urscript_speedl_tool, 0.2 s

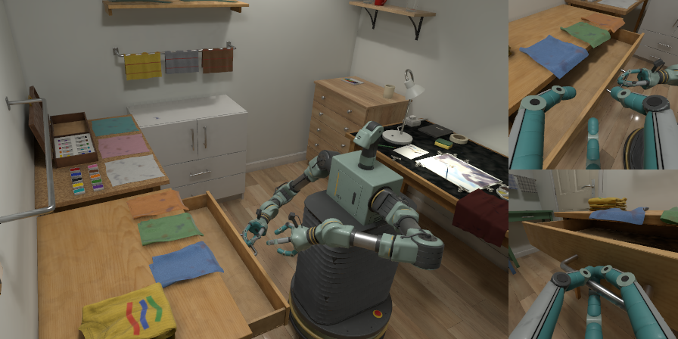R 22 1095 1238, -41 9 -91, -76 51 40, 0, tips 0 -4 146, 5 5 146, -6 5 146. L 122 913 1044, -74 55 39, 17 -42 89, 59, tips 0 38 146, 33 -19 146, -32 -19 146. Base. Camera 1822, 2 50 86, 100 -4 0

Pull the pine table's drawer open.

speedl(in_tool([-0.009, -0.011, -0.024, 0.00, 0.00, 0.00]), a=5) # right
rq_move(192) # right
set_thumb([0.000, 0.000, 0.000]) # right
set_index([0.000, 0.000, 0.000]) # right
set_middle([0.000, 0.000, 0.000]) # right
speedl(in_tool([0.000, 0.000, 0.000, 0.00, 0.00, 0.00]), a=5) # left
rq_move(149) # left
set_thumb([0.000, 0.000, 0.000]) # left
set_index([0.000, 0.000, 0.000]) # left
set_middle([0.000, 0.000, 0.000]) # left
set_base([0.000, 0.000, 0.00])
